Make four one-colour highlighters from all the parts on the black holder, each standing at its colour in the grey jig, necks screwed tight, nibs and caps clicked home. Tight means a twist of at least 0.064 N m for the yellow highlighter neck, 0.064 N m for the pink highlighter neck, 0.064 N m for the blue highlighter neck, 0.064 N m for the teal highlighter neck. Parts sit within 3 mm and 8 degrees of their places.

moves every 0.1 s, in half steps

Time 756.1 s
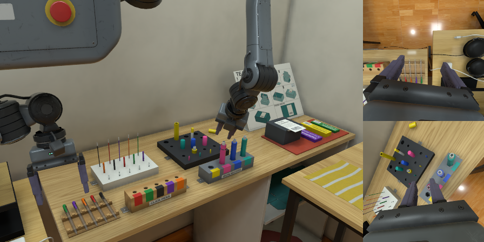C524 R537616486487586550597522487033e548486477 L430615394515597481408507463094e357569341

R499512496476418452500
R501510496474416459500
R503512493473414463500e470468530
R501512494472412470500e473476525
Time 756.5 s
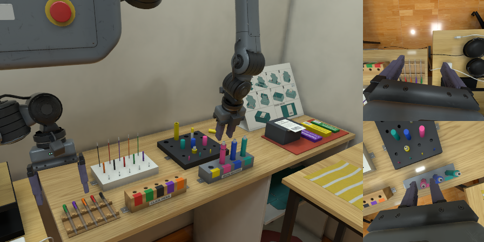C524 R537619485493596526587493549033e541478484 L430615394515597481408507463094e357569341

R502512491471412474500e476482522
R502510491471416480500e483490516
R503512493472428488500e500500500
R503532495484458493500e518526488
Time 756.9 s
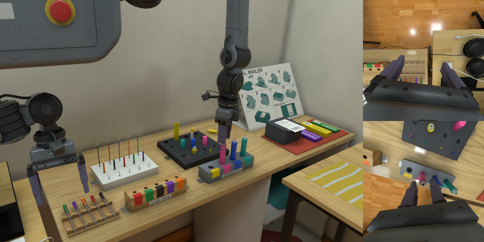C524 R538621483499600502540498592033e538476486 L430615394515597481408507463094e357569341

R501548498495486497478e536548471
R499534496498498500500
hold
R500500502
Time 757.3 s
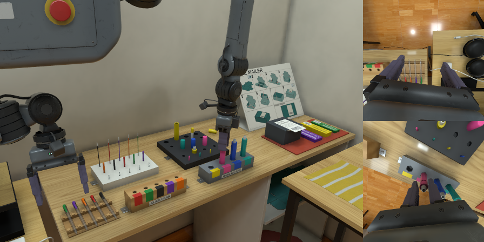C524 R538628483500600500534500594027e543482482 L430615393515597481408507463094e357568341

hold
hold
hold
hold
R500500500502546500500
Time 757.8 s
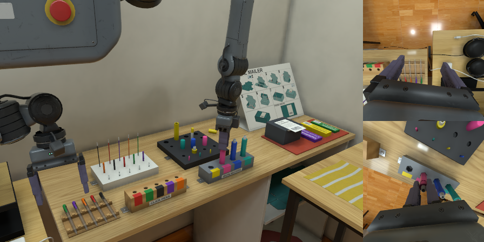C524 R538628483500600500534500594019e543482482 L430615393515597481408507463094e357568341

R500500500502592500500
R500502502500608500500
R500502502500608500500
R500500500501608498500
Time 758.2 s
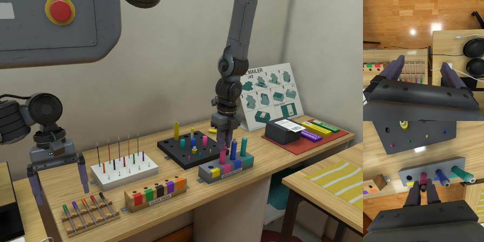C524 R538628483500600500590500544019e546483478 L430615393515597481408507463094e357568341

R500500500501610498500
R500500500500610500500
R500500500500608500500
R500500500500608500500
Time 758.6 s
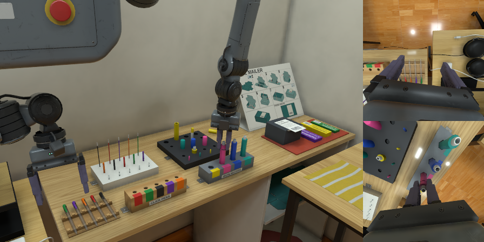C524 R538628483500600500593500463019e548483475 L430615393515597481408507463094e357568341

R500500500500610500500
R500500500500610500500
R500500500500608500500e501500498
R500502500500608500500
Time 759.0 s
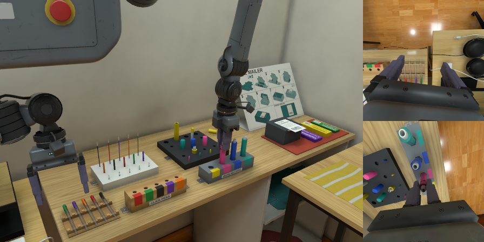C524 R538628483500600500536500407019e549484474 L430615393515597481408507463094e357569341

R500502500500610500500
R498500500500610500500
R498500500500608500500
R500500500500608500500
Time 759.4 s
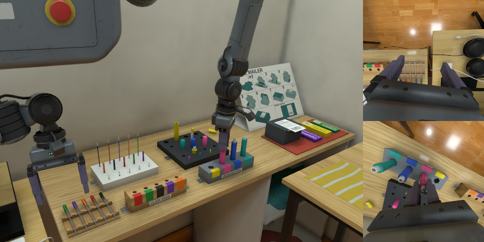C524 R538628483501600500455500411019e550484472 L430615393515597481408507463094e357569341

R500500500500610502500
R500500500500610502500
R498500500500608500500
R498500500500608500500
